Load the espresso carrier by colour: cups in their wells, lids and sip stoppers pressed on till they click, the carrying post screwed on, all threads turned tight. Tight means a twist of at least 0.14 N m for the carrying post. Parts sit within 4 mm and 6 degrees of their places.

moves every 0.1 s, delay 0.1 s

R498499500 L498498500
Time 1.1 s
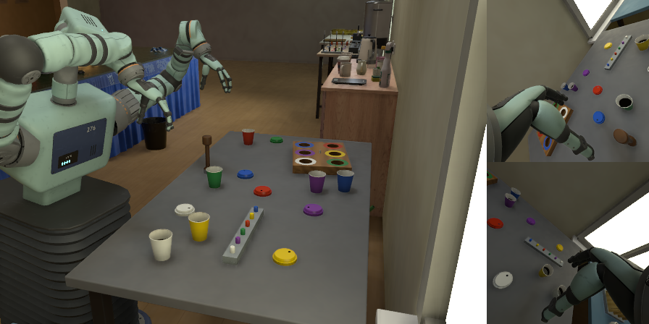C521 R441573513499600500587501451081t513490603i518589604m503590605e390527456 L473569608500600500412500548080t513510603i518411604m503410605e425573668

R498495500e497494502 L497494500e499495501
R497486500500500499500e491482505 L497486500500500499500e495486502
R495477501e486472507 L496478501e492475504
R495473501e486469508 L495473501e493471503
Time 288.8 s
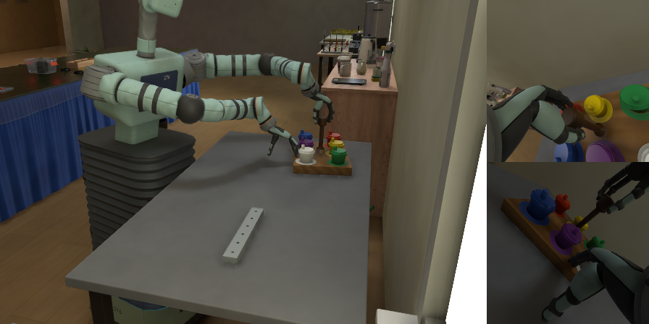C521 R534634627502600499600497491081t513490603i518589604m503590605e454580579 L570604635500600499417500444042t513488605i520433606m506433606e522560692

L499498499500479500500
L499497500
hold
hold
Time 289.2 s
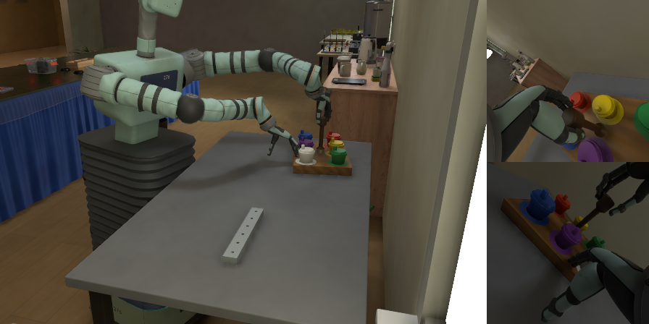C521 R534634627502600499600497491081t513490603i518589604m503590605e454580580 L570603635501600500441500420042t513488605i520433606m506433606e522555683

Lt500498500i500502500m500502500
L499499500501502500500t500492500i500508500m500508500e500498498
Lt500488500i500512500m500513500e500497498
L499499500500504500500t500498500i499502500m500502500
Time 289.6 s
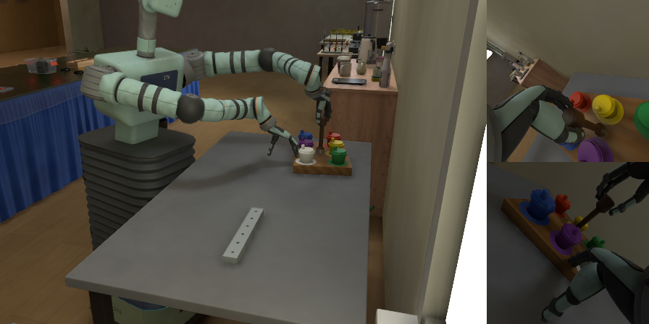C521 R534634627503600499600497491081t513490603i518589604m503590605e454580579 L570603635501600501439501421033t513483605i520438606m506438606e522554683

L500499499499514500500t501491498i499503499m500503498e501501511
L500499500500526500500t501482495i499507498m499507497
L499499500500537501500t502477493i499511497m499511496
L499499500500545501500t501478493e498518539
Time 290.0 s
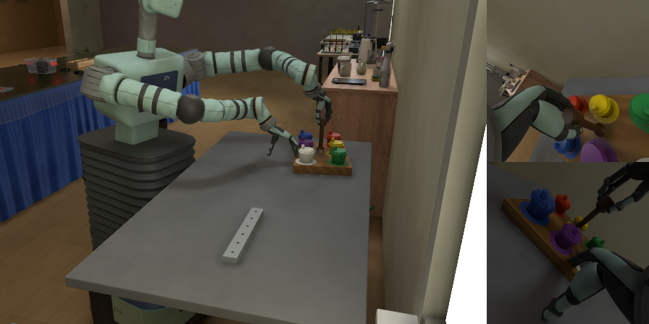C521 R534634627503600499600497491081t513490603i518589604m503590605e455580579 L570604635501600500424501435026t513480604i520441605m505441605e522555689

L500499501499549500500t501477493i498512497m500512496
L500499501499550500500
L499499500500550500500t501477492i499512497
L499499500500550500500
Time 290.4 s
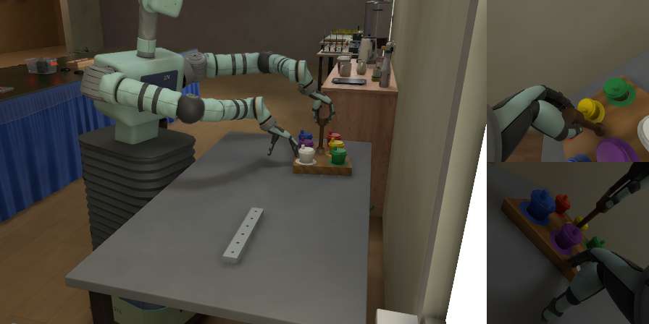C521 R534634627502600499600497491081t513490603i518589604m503590605e454580579 L570604635500600500400500502025t514479604i520442605m505442605e520561706

L500499500499550500500
Rm501501501 L500499500499550500500
L500498500499550500500
L500498499499550501500
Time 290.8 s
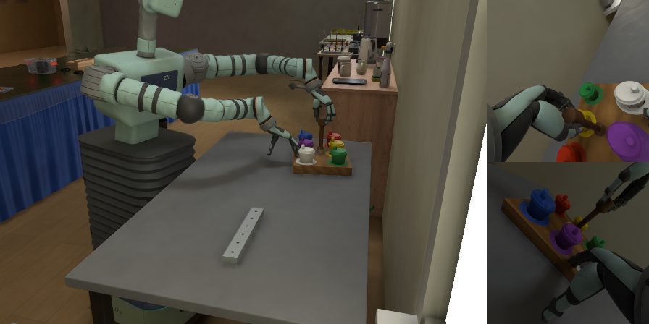C521 R534634627503600499600497491081t513490603i518589604m503590605e454580579 L570604635500600501429500570025t513479604i520442605m505441605e517564716

L500498499499549501500
L500498499499550501500
L500498499500550500500
L499498499500548500500
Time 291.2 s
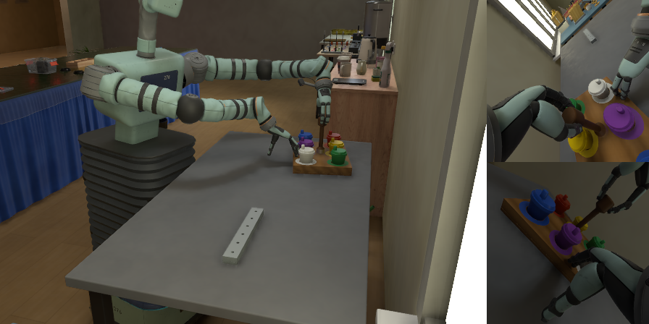C521 R534634627503600499600497491081t513490603i518589604m504590605e454580579 L570604636500600500497500600025t514479604i521442605m505441605e520569708

L499498499500542500500
L499497499500533500500
L498497499500518500500
L498498499t499477492
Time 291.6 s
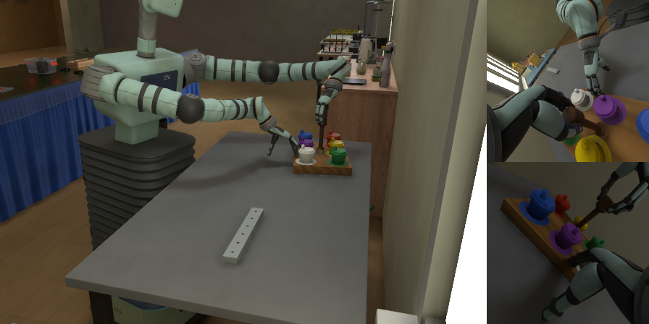C521 R534634627503600499600497491081t513490603i518589604m504590606e454580579 L570604636500600499556500583025t514479604i521442605m505441605e522567686

hold
hold
Lt499488497i499506499m500506498
Rm501501500 L499498499500499501500t501500500i500500501m500501500
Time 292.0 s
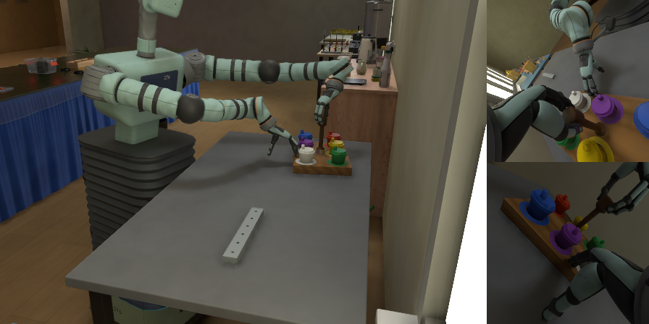C521 R534634627503600499600497491081t513490603i518589604m503590606e454580579 L570604636500600499560500580025t514479604i521442605m505441605e522567684

L499498499500498501500t500501500i500499500m500499500
L498498499500496500500t500501500i500499500m500499500
Rm500501500 L498498499500486500500t500501499i500498499m500498499
L499499500500474500500t500502500i500497500m500497500e498514534
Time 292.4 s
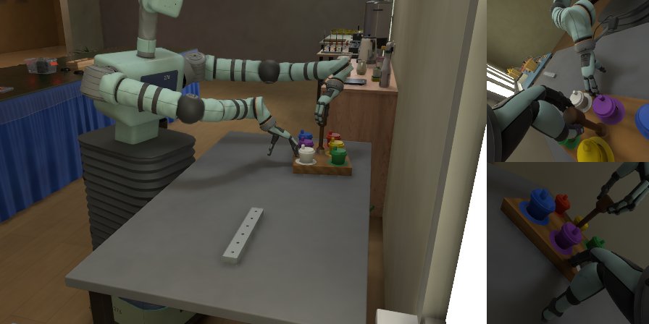C521 R534634627502600499600497491081t513490603i518589604m504590605e454580579 L570603635500600500555500584030t514482605i521440606m505440605e522568689

L499499501500462500500t499507500i500494500m500494500
Rm500501501 L498499501500454501500t499506500i499495500
L498499500500451501500t499504500
L499499499500451500500t499501500
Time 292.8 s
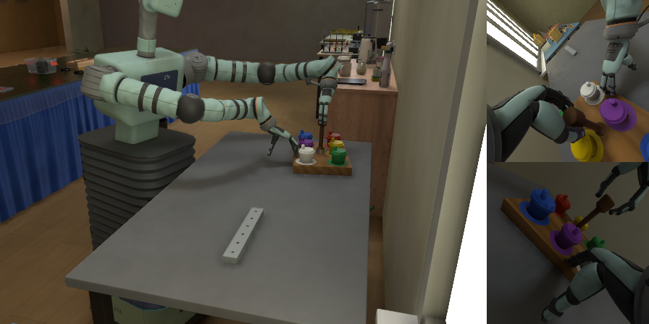C521 R534634627502600499600498491081t513490603i518589604m503590605e454580579 L570603636500600501497499600041t513488604i520434606m505434605e519571709

L499499499499451500500
L499499499499450500500
L499499499500450500500t500499500
L500499499500451500500
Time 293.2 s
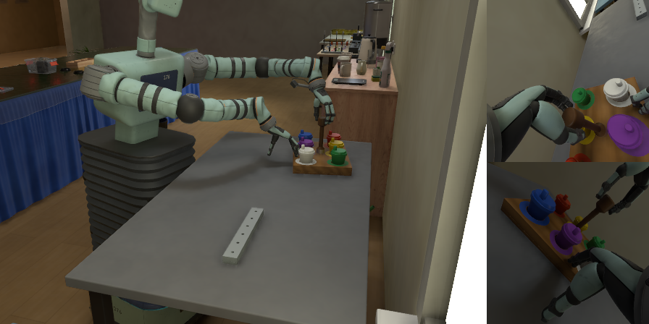C521 R534634627502600499600498491081t513490603i518589604m503590605e454580579 L570603635500600500436500577042t513488604i520434605m505434605e517566716

L500499500500450499500
L500498500500450499500
L500498500500450500500
L500499499500450500500
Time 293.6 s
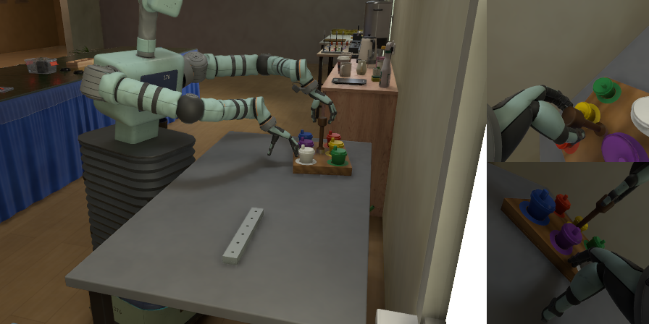C521 R534634627502600499600498491081t513490603i518589604m503590605e454580579 L570603635500600500401500513041t513488604i520434605m505434605e520563709

Rm501500501 L500499499501450500500
L499498500502451500500
L499498500501458500500
L499498499501468500500e499486467
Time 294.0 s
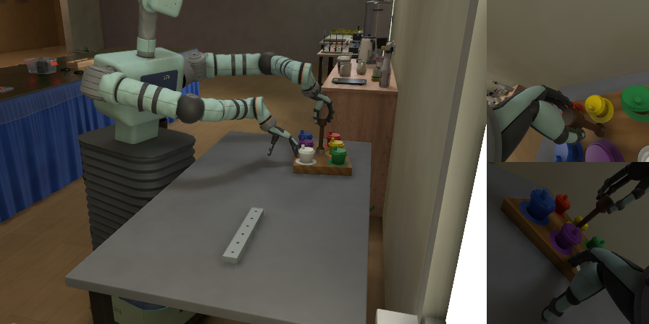C521 R534634627502600499600497491081t513490603i518589604m504590605e454580579 L570604635500600499419500441041t513488604i520434605m505434605e522559691

L499498500501482500500
hold
hold
hold
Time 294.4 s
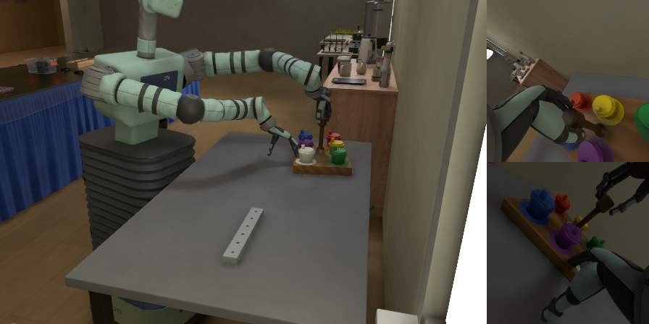C521 R534634627503600499600497491081t513490603i518589604m504590605e455580579 L570603635501600500441501419041t513488604i520434605m505434605e522555683

Rm500501501 L499499499500501500500t500494500i500506500m500506500
L499499499500502500500t500489500i500511500m500511500e499496499
L499499500500502500500t500488500i500512500m500512500e499495499
L499498500500504500500t500496499i500502499m500502499e500498501
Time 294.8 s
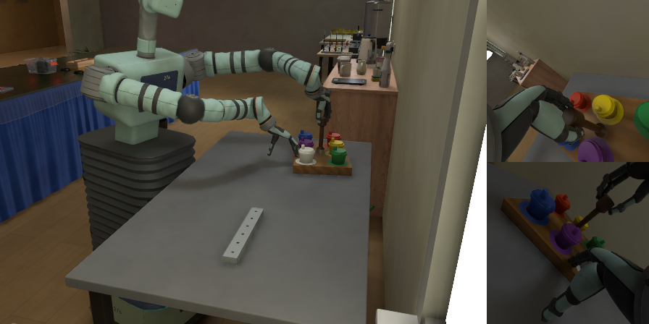C521 R534634627502600499600497491081t513490603i518589604m504590605e454580579 L570603635501600500439501421028t513481605i520441606m505441606e522553683

L499499500500514501500t501489497i499504499m500504498e501503510
L499499499500526501500t501480493i498508497m500508496
L499499500500537500500t501477493i498511497m499510496
L499499500499545500500t501477493i499513497m499512496
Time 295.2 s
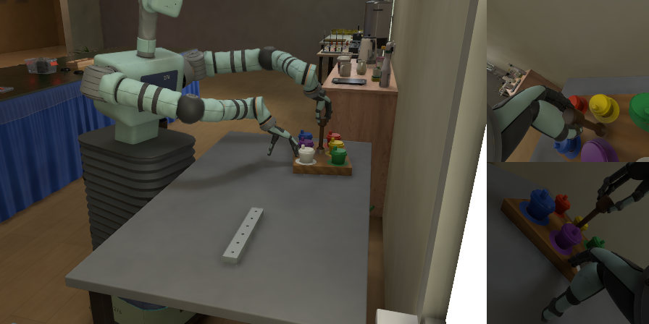C521 R534634627503600499600497491081t513490603i518589604m504590605e454580579 L570603635500600500424500435026t513479604i520441605m505441605e522554689

L500499500499549500500
L500499500500550500500
L500499500500550500500
L499499500499550501500
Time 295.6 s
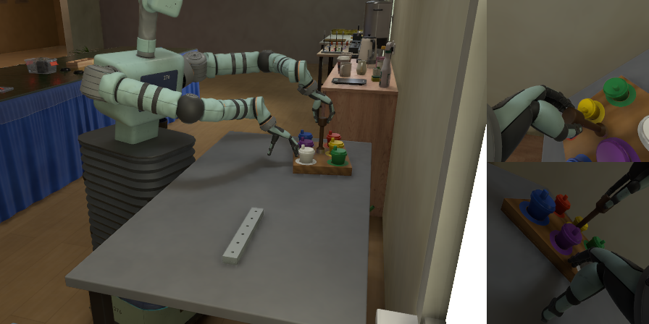C521 R534634627503600499600497491081t513490603i518589604m503590605e454580579 L570603635500600500400500502025t513479604i520442605m504442605e520559706

L499499500499549501500
L500499500499549500500
L500499500499550500500
L500498500499550500500
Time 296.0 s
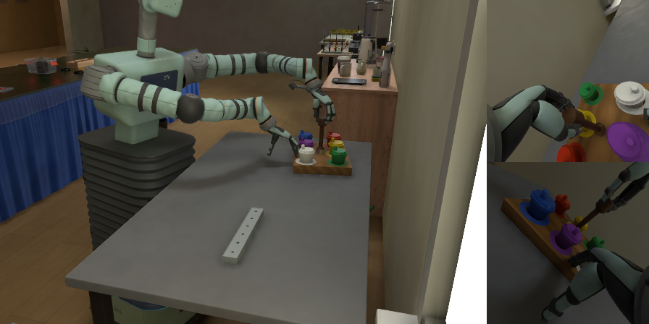C521 R534634627503600499600497491081t513490603i518589604m503590605e454580579 L570604635500600500429500570025t513479604i520442606m504442605e517562716

L500498499500550501500
L500498499500550501500
L500498499499550500500
L499498499500548500500
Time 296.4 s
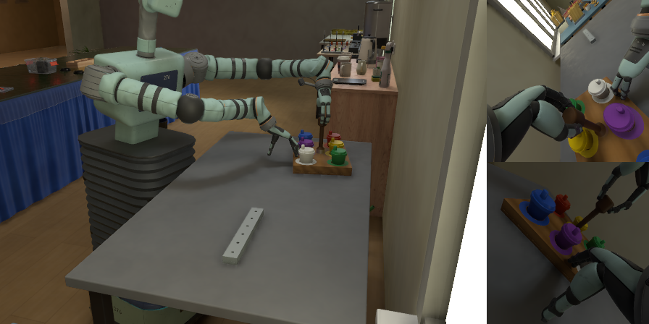C521 R534634627503600499600497491081t513490603i518589604m503590605e454580579 L570604636500600500506500600025t514479604i520442606m504442605e521569703

L499498499500542500500
L499498499500532500500
L498498499501518500500
Rm501501500
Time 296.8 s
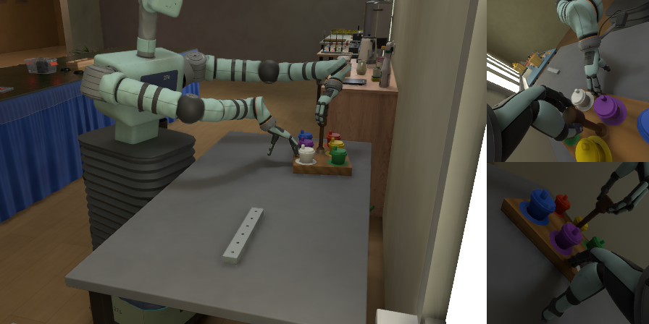C521 R534634627503600499600497491081t513490603i518589604m503590605e454580579 L570604635500600499556501583025t514479604i521442606m505442605e522567687

L498498499501501500500
Lt499477492i498513496
Lt499482495i498510497m500508497e500502493
L499498499t500494499i499503499m500503499
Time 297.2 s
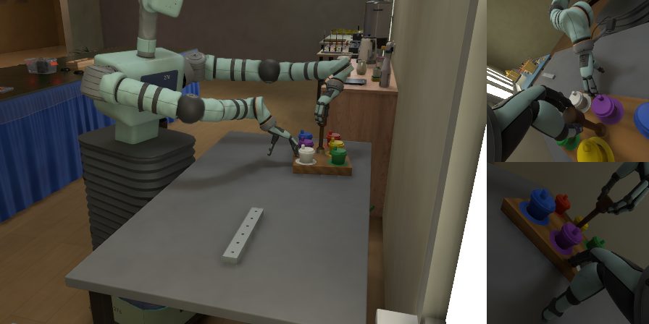C521 R534634627502600499600497491081t513490603i518589604m503590605e454580579 L570604635500600500560500580025t514479604i520442606m505442605e522566684

L499498499500499500500t500501500i500499500m500499500
L499498499500498500500t500501500i500499500m500499500
L498498500500495500500t500501500i500498500m500498500
Rm500500501 L498499500500486500500t500502500i500498500m500497500
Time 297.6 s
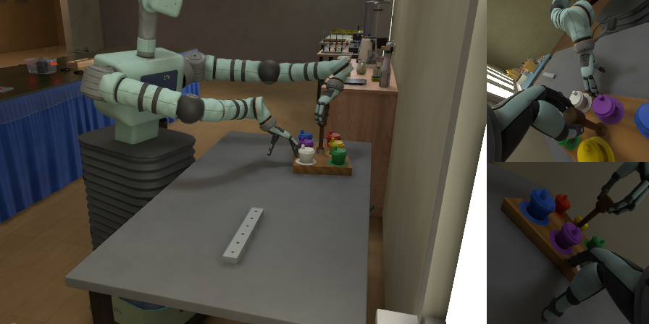C521 R534634627502600499600498491081t513490603i518589604m504590605e454580579 L570603635500600500559500581028t515482605i520440606m505441605e522567683

L499499500500474500500t499505500i500495500m500494500
L499499501500462501500t499507499i500494500
L498499501500454501500t499505500i500496500
L498499500500451500500t499502500m501498500
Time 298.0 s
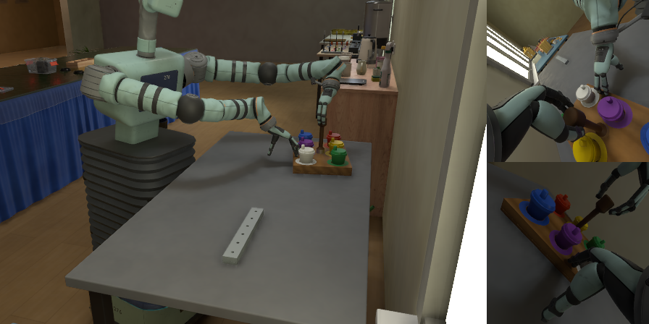C521 R534634627502600499600497491081t513490603i518589604m503590605e454580579 L570603635500600500525500597038t514486605i520435606m505436605e521571699

L499499499499451500500
L499499499499451500500
L499499500500451500500t500499500
L499499499500450500500
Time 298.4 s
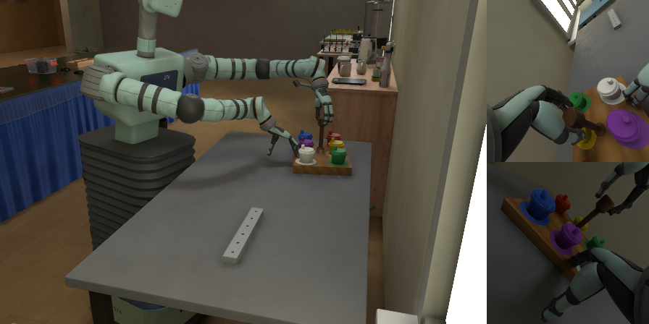C521 R534634627502600499600498491081t513490603i518589604m503590605e454580579 L570603635500600500452500588042t513488605i520434606m505434605e518568715

L499499499500450500500
L500499500500450499500
L500499500500450499500
L500498499500450500500
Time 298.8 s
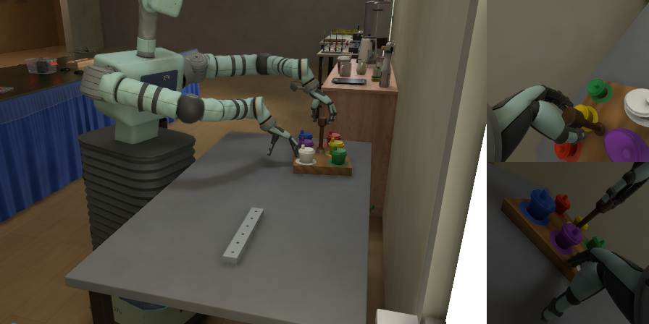C521 R534634627502600499600498491081t513490603i518589604m503590605e454580579 L570604635500600500402500522041t513488605i520434606m506434605e520562709

L500498499500450500500
L500499500501450500500
L499499500501451500500
L499498499501458500500
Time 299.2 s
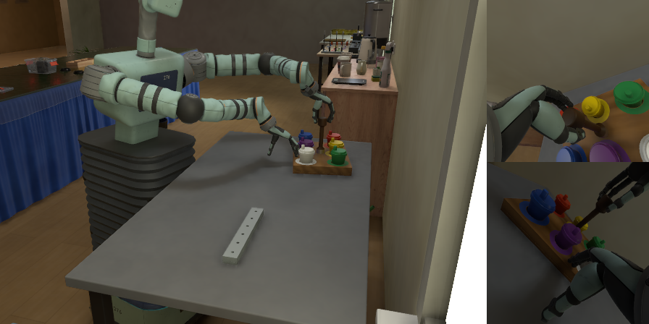C521 R534634627502600499600497491081t513490603i518589604m503590605e454580579 L570604635500600499410500457041t513488605i520434606m506434605e522560696

L499498499501468500500e499486466
L499498500501482500500
hold
hold
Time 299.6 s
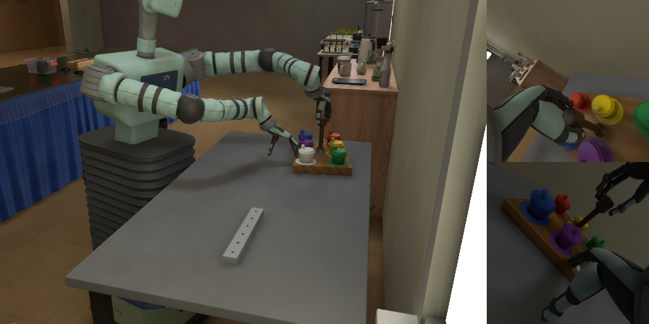C521 R534634627503600499600497491081t513490603i518589604m504590605e454580579 L570603635501600500441501420041t513488605i520434606m506434605e522555683

Rm500500501
hold
hold
L499499499
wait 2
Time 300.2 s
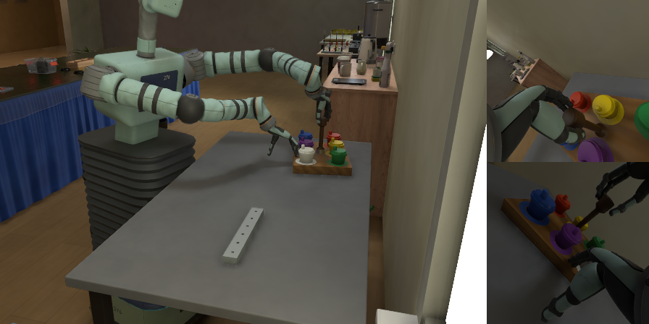C521 R534634627502600499600497491081t513490603i518589604m503590605e454580579 L570603635501600500440501420041t513488605i520434606m506434605e522555683

hold
R499504499
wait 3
R498505499 Lt500494500i500506500m500506500
L499499499500501500500t500489500i500512500m500511500
Rm501500501 L499499499500502500500t500488500i500512500m500512500
L500499500500504500500t500493499i499503499m500503499
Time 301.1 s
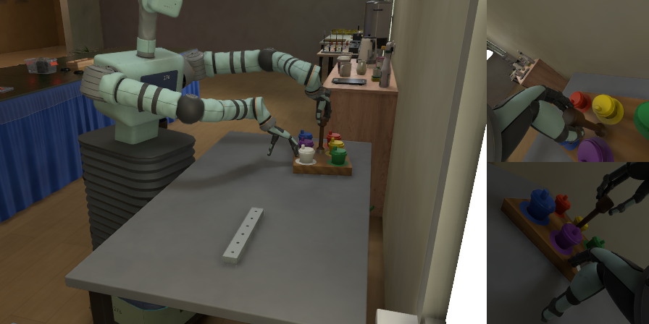C521 R534634627503600499600497491081t513490603i518589604m503590605e454580579 L570603635501600500440501420031t513483605i520439606m506439606e522555683

R499505499 L499500500500514500500t501486496i498506498m499505497
L499500499500526500500t502475491i498511496m499510495
L500499500500537501500t502475490i498513496m499512495
Rm501500502 L500499500500546501500t502474490i498517495m500515495
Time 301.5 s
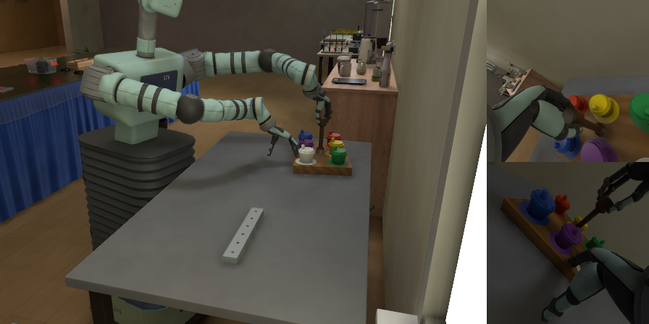C521 R534634627503600499600497491081t513490603i518589604m504590605e454580579 L570604635501600500424501435025t514478604i520441606m505441605e522557689

L500499500499549500500
L500499500499550500500t501474490
Rm501500501 L500499500500550500500i498515496
L500499500500549500500
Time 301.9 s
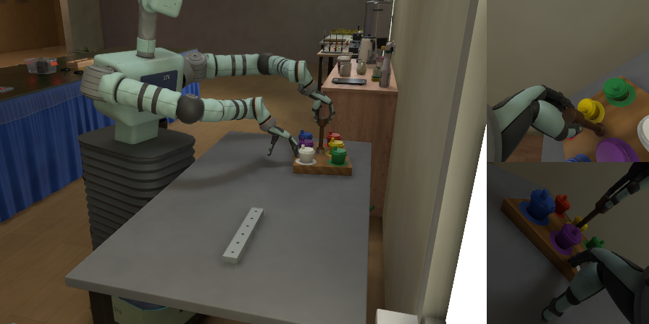C521 R534634627503600499599496491081t513490603i518589604m503590606e454580579 L570604635500600500400500502024t513479604i520442605m505442605e520562706

L500499499499550501500
L500499499499550501500
L500499500499549500500
L500499500500549500500
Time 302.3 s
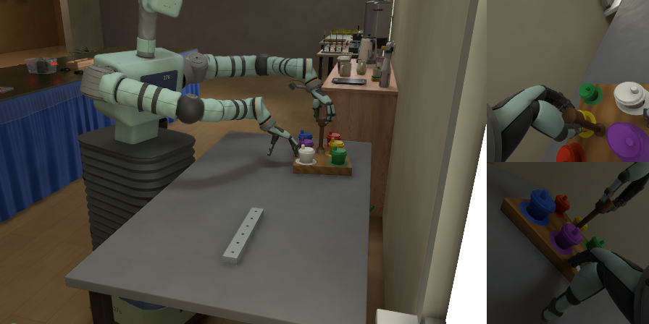C521 R534634627503600499599496491081t513490603i518589604m503589605e454580579 L570604635500600500429500571024t512479604i520442605m505442605e517565716

L500499499500550500500
L500499499500550500500
L500498499500550500500
L500498498500549500500
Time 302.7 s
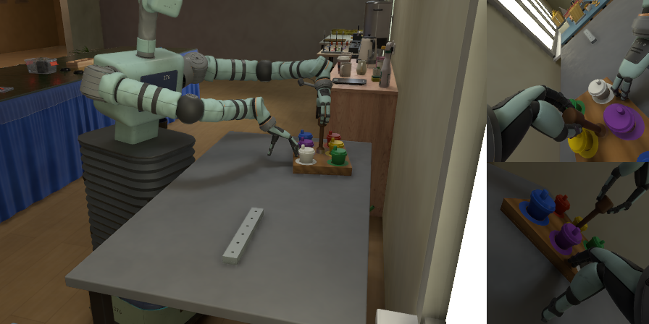C521 R534634627503600499599496491081t513490603i518589604m503590605e454580579 L570604635500600499496501600024t513479604i520443605m505442605e520570708

L500498498500542500500
L499498498501533500500
Rm501501500 L499498498501519499500
hold
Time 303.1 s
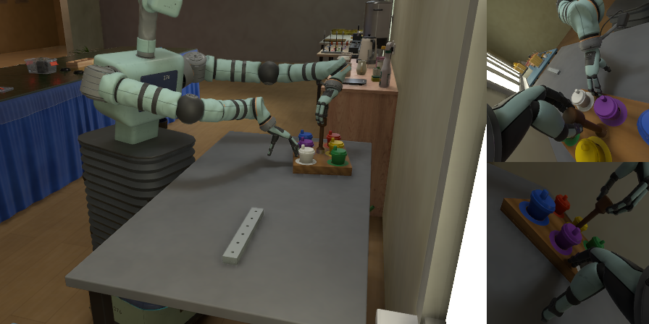C521 R534634627503600499599496491081t513490603i518589604m503589605e454580579 L570604635499600499556502583024t514479604i520442606m505442605e522568686

hold
hold
L499499499500500500500
hold
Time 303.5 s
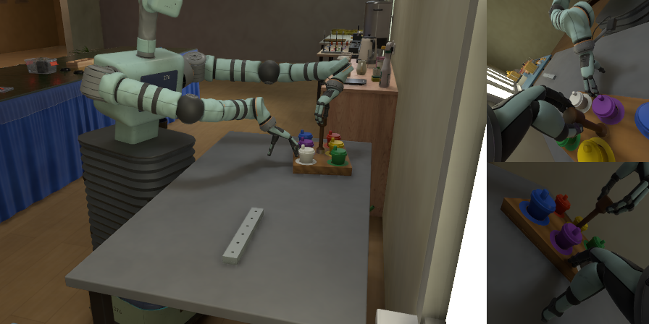C521 R534634627503600499600497491081t513490603i518589604m503590605e454580579 L570604635500600499560501580024t515480604i520442606m505443605e522567683

Rm502500502 L499499499
Lt499472489m500512495
Lt499476492i498512496m500510496
R499506499 L499499499501500500500t499490498i499505499m500504499
